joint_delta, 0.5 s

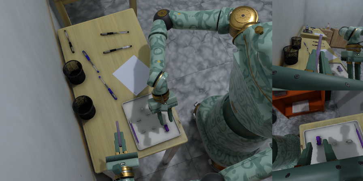R joints 90 34 -80 110 -111 73 -46, 486 -4 67, -5 57 -82, 99 12 3, 30. L joints 87 13 -46 36 -77 99 -118, 689 42 200, -9 -99 -6, -99 9 -5, 10. Torso joints 172. Base. Camera 654 273 1160, -7 -37 -92, -97 25 -3

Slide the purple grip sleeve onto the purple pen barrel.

R464463478470458464525500 L500500500500500500500490
